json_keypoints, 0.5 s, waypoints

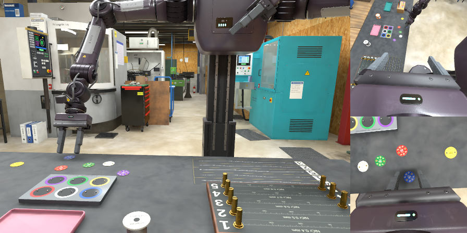R 382 -565 30, 49 1 -87, 1 -100 0, 46. L 306 -18 427, 5 -73 -68, -100 -6 -1, 110. Camera 1062 -185 277, -98 -4 -19, -4 100 1
{"right": {"points": [322.7, -566.0, 133.9, 381.7, -532.2, 29.7, 382.5, -598.2, 29.6]}, "left": {"points": [300.3, 69.8, 509.1, 241.1, -21.6, 426.8, 370.9, -14.1, 427.9]}}

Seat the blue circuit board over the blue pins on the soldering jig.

{"right": {"points": [322.0, -565.7, 118.5, 381.2, -532.2, 14.3, 381.9, -598.3, 14.4]}, "left": {"points": [299.3, 70.4, 509.4, 240.2, -21.1, 427.2, 370.0, -13.6, 428.4]}}
